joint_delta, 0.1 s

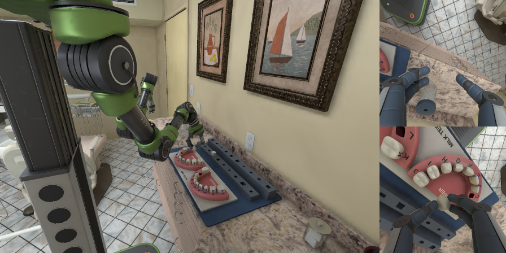R joints -49 28 78 -37 -98 -98, 497 176 127, 0 11 -99, -77 63 7, 16, tips 0 -16 144, 12 17 146, -12 18 146. L joints 47 8 133 -38 -108 -140, 303 555 268, 5 9 -99, -31 95 7, 50, tips 0 34 146, 12 -33 146, -12 -33 146. Torso joints 721. Base. Camera 108 -679 634, 35 86 -37, 93 -38 1

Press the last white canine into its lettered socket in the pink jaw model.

R436558404491436648485t500516493i500485495m500486494 L500500500500500500499t500499499i500499500m500500500 B500500500
